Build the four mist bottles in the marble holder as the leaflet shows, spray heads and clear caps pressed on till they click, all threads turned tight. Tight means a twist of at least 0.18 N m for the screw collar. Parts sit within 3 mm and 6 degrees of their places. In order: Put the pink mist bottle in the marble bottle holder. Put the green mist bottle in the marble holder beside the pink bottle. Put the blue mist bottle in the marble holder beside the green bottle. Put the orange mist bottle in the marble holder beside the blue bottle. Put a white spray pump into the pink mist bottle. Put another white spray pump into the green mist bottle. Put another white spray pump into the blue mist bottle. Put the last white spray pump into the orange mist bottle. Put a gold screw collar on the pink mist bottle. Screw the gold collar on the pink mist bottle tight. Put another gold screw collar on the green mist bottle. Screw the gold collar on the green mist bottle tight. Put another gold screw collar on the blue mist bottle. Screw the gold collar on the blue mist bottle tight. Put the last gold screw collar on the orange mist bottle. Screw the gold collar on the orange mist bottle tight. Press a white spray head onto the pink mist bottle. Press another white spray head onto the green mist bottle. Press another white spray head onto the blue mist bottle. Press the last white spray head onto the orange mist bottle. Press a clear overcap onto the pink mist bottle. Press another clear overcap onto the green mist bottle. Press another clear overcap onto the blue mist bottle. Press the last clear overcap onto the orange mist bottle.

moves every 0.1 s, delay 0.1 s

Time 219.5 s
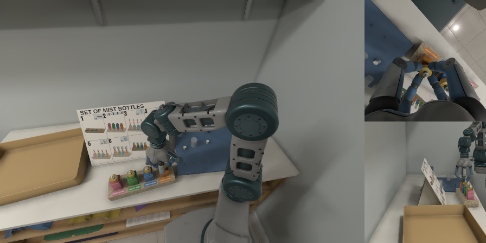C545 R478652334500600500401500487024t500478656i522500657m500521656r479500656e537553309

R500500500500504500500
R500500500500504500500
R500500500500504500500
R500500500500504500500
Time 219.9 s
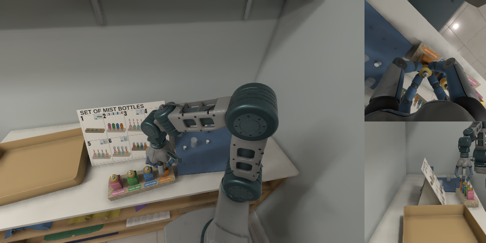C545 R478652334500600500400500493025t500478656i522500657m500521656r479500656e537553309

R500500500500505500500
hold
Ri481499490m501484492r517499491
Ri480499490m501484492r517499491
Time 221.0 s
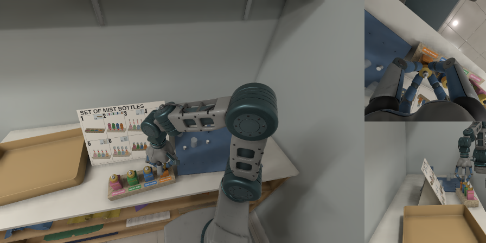C545 R478652334500600500400500502025t500478656i522500657m500521656r479500656e537553309

R500500500500505500500i481498490m502484492r517498491
R500500500500498500500i481498490m502484492r517498491
R500500500500497500500i480498490m502484493r517498492
Ri480498490m502484493r517498492
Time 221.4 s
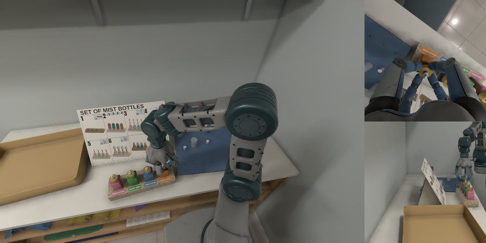C545 R478652334500600500400500502025t500478656i522500657m500521656r479500656e537553309

Ri480498490m502484493r517498492
Ri480498490m502484493r517498492
Rt500506498i490499495m501492496r509499496
Rt500501500i501500500m500500499r500500499
Rt500498500i502500500m500502500r498500500
Rt500496500i504500500m500504500r496500500
Rt500492500i507500500m500508500r491500500
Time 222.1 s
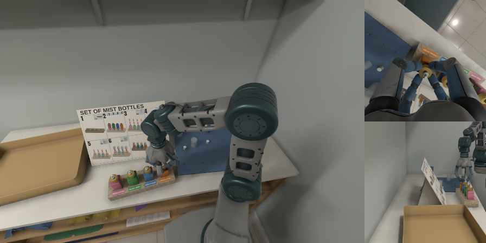C545 R478652334500600500400500503029t500476657i525500657m500524657r476500657e537553309

Rt500491500i507500500m500508500
Rt500495501m500506501r494500501
hold
R500494500
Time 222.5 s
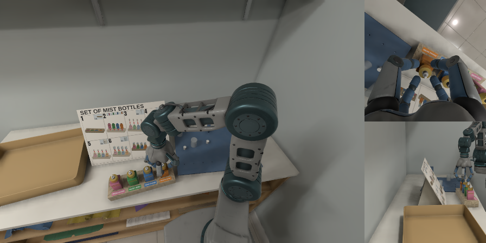C545 R478652334500600500400500503045t500467657i532500657m500531657r468500657e537553309

R500484500
R504477506500502500500
R512476518500505500500
R519483530500507500500
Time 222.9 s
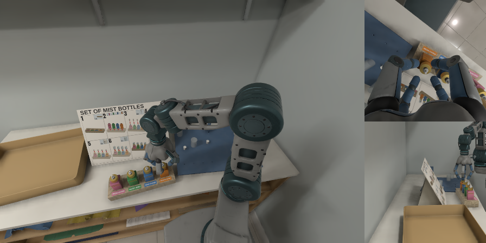C545 R479646335500600500400500504045t500468658i532500657m500532657r468500658e539553308

R524495539500508500500
R526505542500507499500
R526509543500507500500
R526513542500507500500
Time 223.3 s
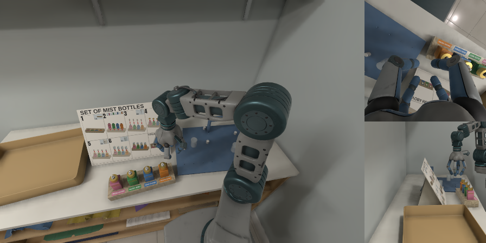C545 R490643352500600500401500516045t500468658i532500657m500532657r468500658e542553311

R527516541501507500500
R524520539501507500500
R521523534501506500500
R516525525501505500500
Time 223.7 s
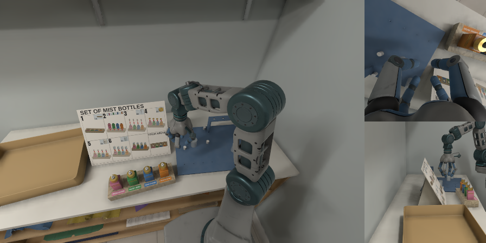C545 R501651369500600499403500526045t500468658i532500657m500532657r468500658e541556319

R509525514
R504520506
R501514502
R500509500
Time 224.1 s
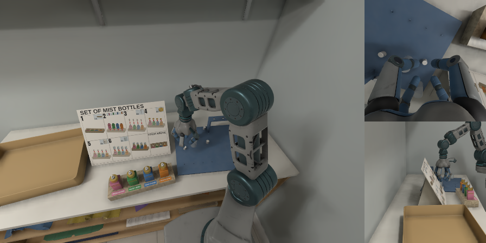C545 R505660375500600500404500529045t500468658i532500657m500532657r468500658e540558324

R499506499
hold
hold
R500500500
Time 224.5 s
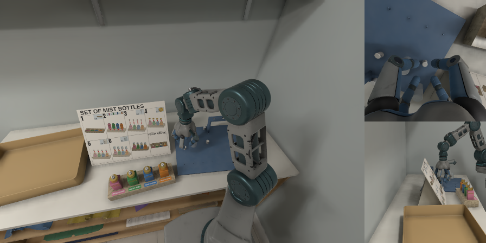C545 R504662375500600500404500529045t500468658i532500657m500532657r468500658e539559324

hold
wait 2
R501509500t500505500i496500500m500495500r505500500
R501518500
R501522501t500506500m500495500r506500500
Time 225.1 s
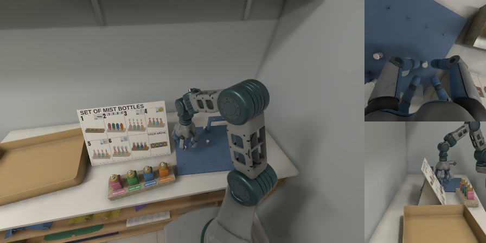C545 R505666375500600500404500529039t500471658i530500657m500529658r471500658e538560326

R500521501i496500501m500496500
R500517500t500504499i496500499m500495498r505500498
R500513499t500501500i498500500m500499500r501500500
R500507499500500500500i499500500
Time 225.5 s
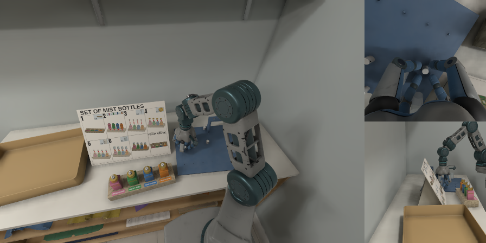C545 R505674375500600500404500529030t500476657i526500657m500525657r475500657e536562329

hold
Rt500499500
hold
Rt500506500i494500500m500494500r506500500
Rt500512500i488500500m500488500r512500500
Rt500512500i488500500m500488500r512500500
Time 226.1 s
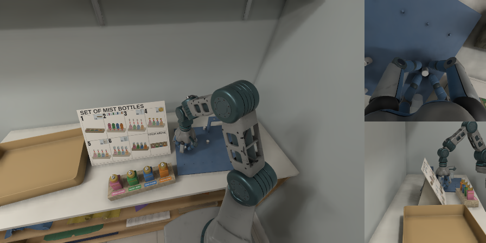C545 R505674375500600500404500529026t500478658i523500657m500523658r477500658e535562330

Rt500504499i494500498m500494498r506500498
Rt500507495i488500493m500488493r513500493
Rt500512492i481500489m500480488r520500488
R500498500t500513493i481500489m500480489r520500488
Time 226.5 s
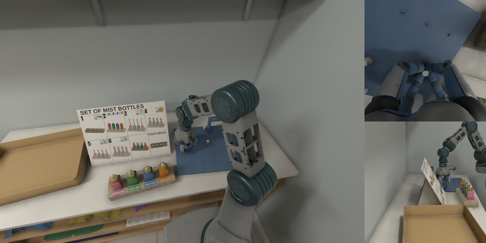C545 R505674375500600500404500529013t500485657i516500657m500516657r484500657e535562330

R498488499t500510495i485500492m500484491r517500491
R494478496t500508496i488500494m500487493r513500493
R482473487
R469474477i487500493m500485492r515500492
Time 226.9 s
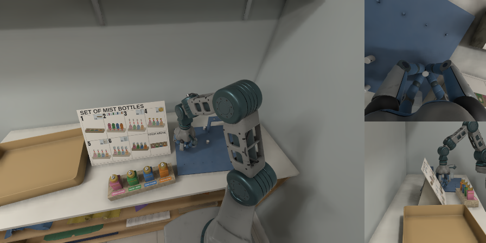C545 R503668373500600500404500529011t500485656i515500657m500516657r485500657e536559325

R461477471t500510495i485500492m500483491r517500491
R459480470t500511494i483500490m500481489r519500489
R458481470t500512494i482500490r520500489
R458481470
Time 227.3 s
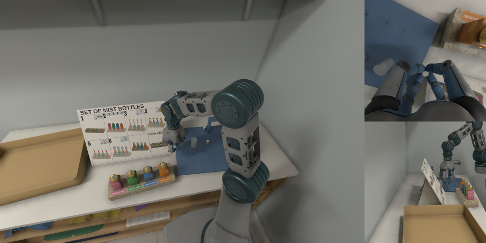C545 R486659362500600500404500529011t500485656i515500656m500516657r485500657e531556319

R458481469m500481489e486501493
R458481469
R459482470
R458482470
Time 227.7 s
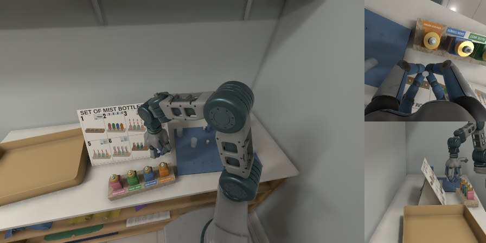C545 R468650349500600500404500529011t500485656i515500656m500516657r485500657e524556316

R458481470
R458481469
R458482469
R458482470
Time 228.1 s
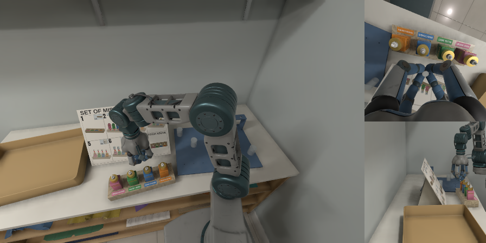C545 R450642336500600500404500529011t500485656i515500656m500516657r485500657e514557314

R459481471
R461483472t500509496i485500492m500483491r517500491
R467490476t500511494i483500490m500481489r519500489
R475498482i482500490
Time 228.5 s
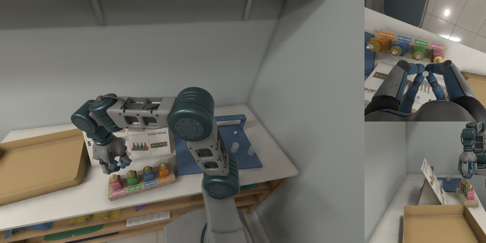C545 R433635324500600500404500529011t500485656i515500656m500515657r485500657e502558311

R486505490t500510495i484500491m500483490r518500490
R494508496t500507497i488500494m500486493r514500493
R499507499
R500504499
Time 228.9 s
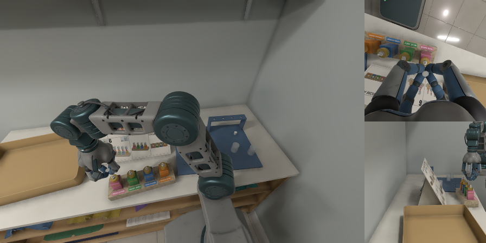C545 R427637320500600500404500529011t500485657i515500656m500516657r485500657e498559310

R500502500
hold
hold
hold
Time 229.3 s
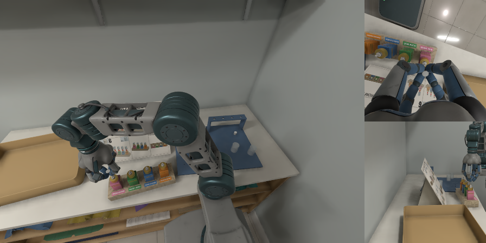C545 R427638320500600500404500529011t500485657i515500657m500516657r485500657e498559310

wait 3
R501508500
R502516501
R502518501
R501514501
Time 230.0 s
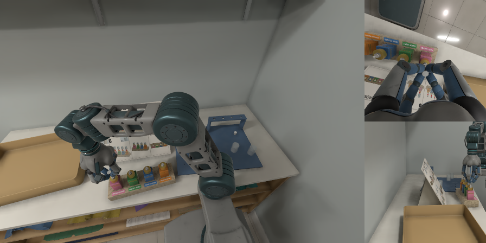C545 R428641320500600500404500529011t500485657i515500657m500516657r485500657e497560310

R500511500
R500509500t500508496i487499493m500485492r515499492
R500511500t500510495i485499492m500483491r517499490
R500513500t500511495i483499491m500482490r519499489
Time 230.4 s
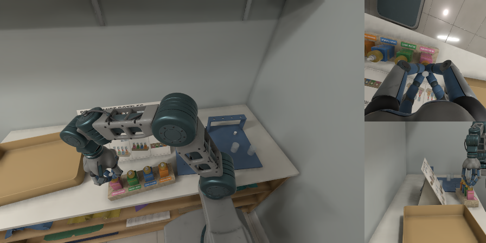C545 R428645320499600500404499529011t500485656i515500656m500515657r485500657e496561311

R500511500500500499500t500511494i482499490m500481489r520499488
R500508500t500512493i481500489
R500504501
R500501501
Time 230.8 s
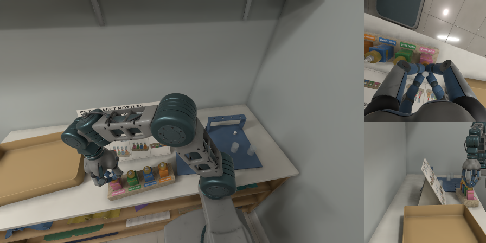C545 R427646320500600500404500529010t500485656i515500656m500515656r485500656e496561311

R500500500
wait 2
Rt500506497i490500495m500490495r510500495
Rt500499500i501500500m500499500r501500500
Rt500498500i502500500m500502500r498500500
Rt500496500i504500500m500504500r496500500
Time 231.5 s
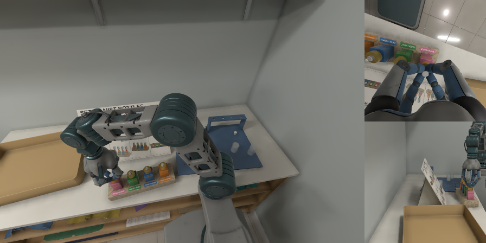C545 R428646320500600500404500529013t500484656i516500657m500516657r484500657e496561311

Rt500493500i507500500m500508500r492500500
Rt500492500i508500500m500508500r492500500
Rt500495501i506500501
hold
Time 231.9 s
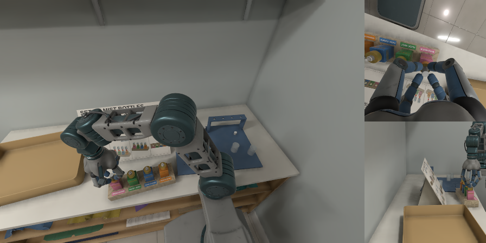C545 R428646320500600500404500529029t500476656i523500657m500524657r476500657e496561311

R500494500t500499501m500501501
R500483500
R508477505
R522479514500501500500
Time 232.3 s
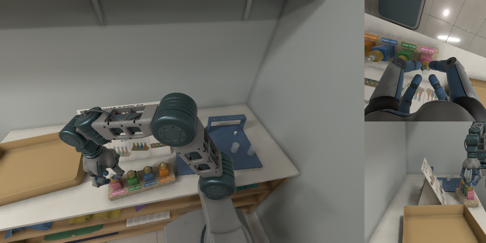C545 R428642320500600500404500529032t500475657i525500657m500526658r475500657e499559311

R536488522
R542499525500501500500
R546506528
R549509530500501499500
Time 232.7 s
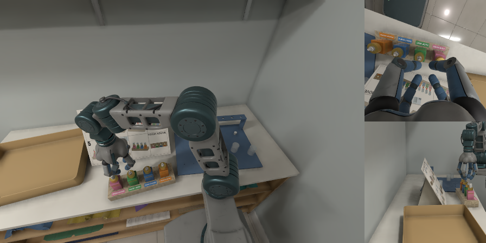C545 R443639329500600500405500530032t500475657i525500657m500526658r475500657e513556312

R552510531
R554511532500501500500
R555510533500502500500
R556510534
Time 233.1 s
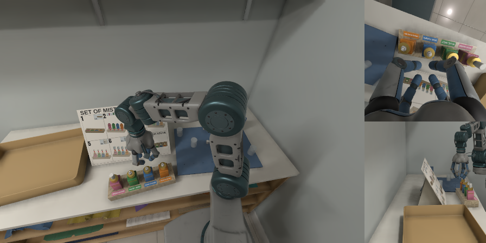C545 R466643343500600500405500532032t500475657i525500657m500526658r475500657e529554313

R555511534500501499500
R555511533500502499500
R555510533e526503502
R555510533
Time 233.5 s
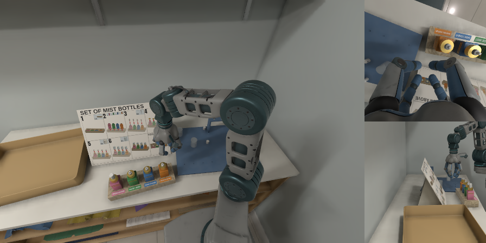C545 R490647357500600499406500534032t500475657i525500657m500526658r475500657e541554313

R555511533500501500500
R553511532500502500500
R551510531
R549509529
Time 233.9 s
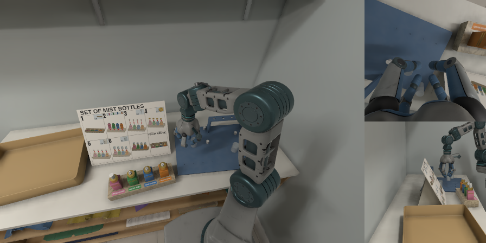C545 R513652370500600499406500535032t500475657i525500657m500526658r475500657e548555316

R545508528501501499500
R543508526
R537510522501501500500
R528513517501501500500
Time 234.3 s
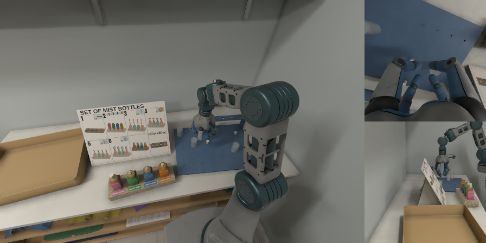C545 R532656381500600499407500536032t500475657i525500657m500526658r474500657e553558322

R517514511
R507512505
R502509501
R500506500
